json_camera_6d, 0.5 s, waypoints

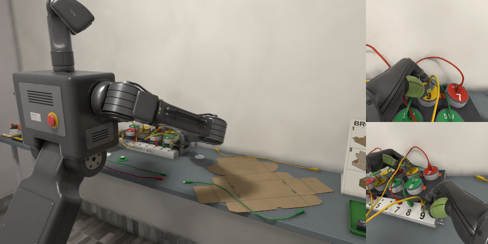R -54 121 1391, -66 52 55, 51 -23 83, 0, tips 15 40 125, 17 61 127, 7 45 63, -10 43 56, -22 42 51. L -81 28 1559, 73 66 18, -20 45 -87, 0, tips 22 -39 124, 17 -54 126, 6 -45 64, -10 -42 57, -22 -41 52. Base. Camera 1339, 0 -97 -26
{"right": {"position": [-0.054, 0.121, 1.391], "rotation": [-0.555, -0.823, 0.118, 0.510, -0.225, 0.830], "gripper": 0.000, "thumb": [0.015, 0.040, 0.125], "index": [0.017, 0.061, 0.127], "middle": [0.007, 0.045, 0.063], "ring": [-0.010, 0.043, 0.056], "little": [-0.022, 0.042, 0.051]}, "left": {"position": [-0.081, 0.028, 1.559], "rotation": [0.657, -0.598, -0.459, -0.200, 0.449, -0.871], "gripper": 0.000, "thumb": [0.022, -0.039, 0.124], "index": [0.017, -0.054, 0.126], "middle": [0.006, -0.045, 0.064], "ring": [-0.010, -0.042, 0.057], "little": [-0.022, -0.041, 0.052]}, "base": [0.000, 0.000, 0.000]}

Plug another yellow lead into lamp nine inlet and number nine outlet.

{"right": {"position": [-0.053, 0.123, 1.394], "rotation": [-0.555, -0.822, 0.127, 0.510, -0.216, 0.832], "gripper": 0.000, "thumb": [0.016, 0.060, 0.117], "index": [0.019, 0.039, 0.119], "middle": [0.007, 0.045, 0.063], "ring": [-0.010, 0.043, 0.056], "little": [-0.021, 0.041, 0.051]}, "left": {"position": [-0.084, 0.037, 1.561], "rotation": [0.713, -0.638, -0.290, -0.095, 0.322, -0.942], "gripper": 0.000, "thumb": [0.018, -0.057, 0.117], "index": [0.020, -0.031, 0.116], "middle": [0.006, -0.045, 0.063], "ring": [-0.011, -0.042, 0.058], "little": [-0.022, -0.041, 0.051]}, "base": [0.000, 0.000, 0.000]}
